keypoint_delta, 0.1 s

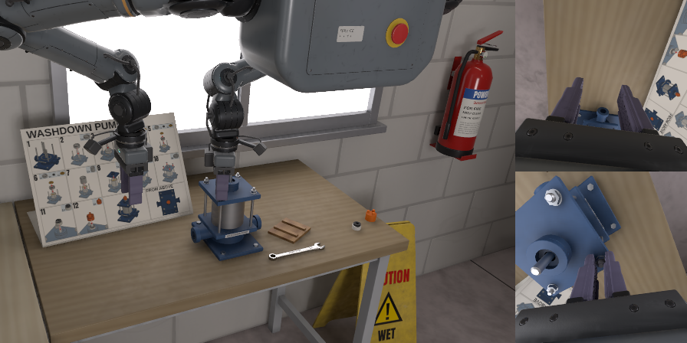R -38 619 1180, 0 100 0, 11 0 -99, 14. L -239 582 1077, 0 100 0, -48 0 88, 50. Base. Camera 1570, 4 42 91, 100 -9 0

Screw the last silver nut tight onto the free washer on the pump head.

R500500500500500512502500485 L500500500
